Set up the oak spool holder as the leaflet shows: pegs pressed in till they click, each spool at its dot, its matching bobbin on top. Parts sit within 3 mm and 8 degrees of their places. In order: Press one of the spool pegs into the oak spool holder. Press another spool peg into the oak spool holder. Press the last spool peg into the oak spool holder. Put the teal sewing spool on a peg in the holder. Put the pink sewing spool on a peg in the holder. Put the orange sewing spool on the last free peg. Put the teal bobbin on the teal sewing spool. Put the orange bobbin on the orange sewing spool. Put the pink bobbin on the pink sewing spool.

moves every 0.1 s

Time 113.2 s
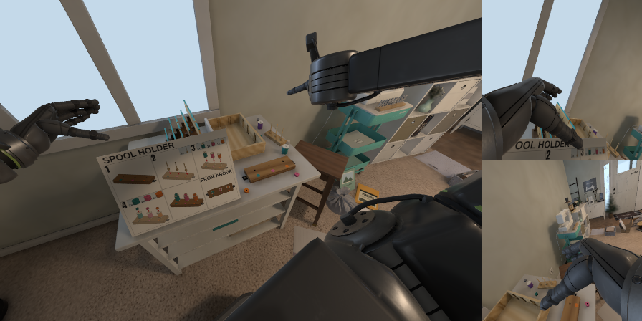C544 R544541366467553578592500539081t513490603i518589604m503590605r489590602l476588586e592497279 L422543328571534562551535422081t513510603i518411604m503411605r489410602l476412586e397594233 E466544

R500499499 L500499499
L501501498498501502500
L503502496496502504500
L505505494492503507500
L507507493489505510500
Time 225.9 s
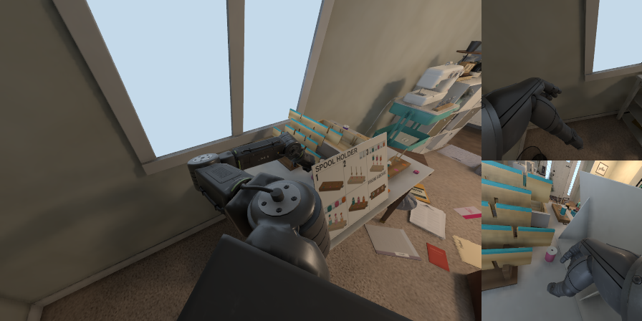C541 R568623383505593536599499489028t513511604i512568606m505537562r492534555l482533550e474584336 L395557269537586534568500427081t513510603i518411604m503410605r489410602l476412586e399562174 E434541

R534531498
R529524498
R523517498
R517512499
R511508500
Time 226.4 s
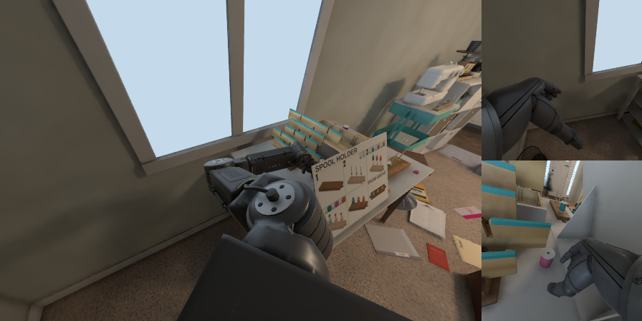C541 R578631382506593536599498488028t513511604i512568606m505537562r492534555l482533550e484590339 L395557269537586534568500427081t513510603i518411604m503410605r489410602l476412586e399562174 E434541

R507505500
hold
hold
R501501501
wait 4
R500502501
R500503502
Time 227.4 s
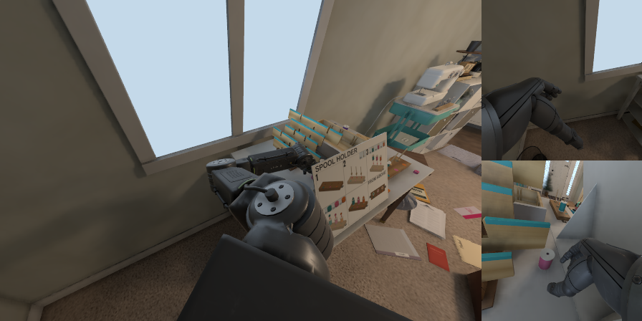C541 R580632382506593536599498488028t513511604i512568606m505537562r492534555l482533550e485591339 L395557269537586534568500427081t513510603i518411604m503410605r489410602l476412586e399562174 E434541

hold
R501501501
hold
hold
R506504500499500499500
R511507499
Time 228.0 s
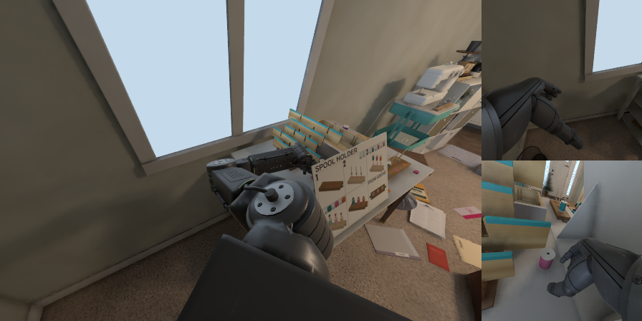C541 R580633382506593536599498488028t513511604i512568606m505537562r492534555l482533550e486591339 L395557269537586534568500427081t513510603i518411604m503410605r489410602l476412586e399562174 E434541

R516509499
R519510500
R520510503
R520508505501499501500
R516508510501498502500
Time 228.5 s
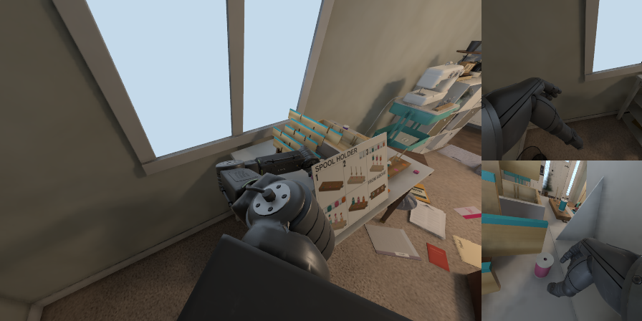C541 R588637383507593536599498488028t513511604i512568606m505537562r492534555l482533550e493594341 L395557269537586534568500427081t513510603i518411604m503410605r489410602l476412586e399562174 E434541

R512507514501498502500
R508507516
R505506515
R502504513
R501503510
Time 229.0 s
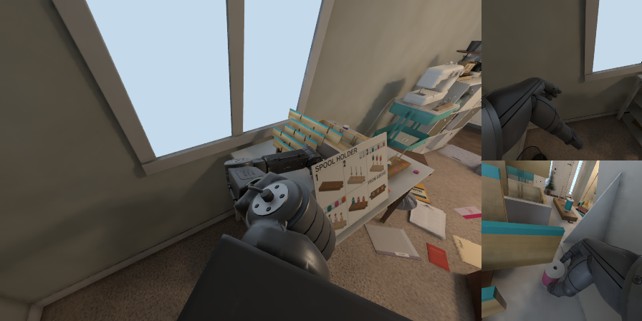C541 R591640389504593536599499490028t513511604i512568606m505537562r492534555l482533550e498593343 L395557269537586534568500427081t513510603i518411604m503410605r489410602l476412586e399562174 E434541

R500502506
hold
hold
Rt500503500i500497500
Rt500505500i500495500
Rt500505500i500495500
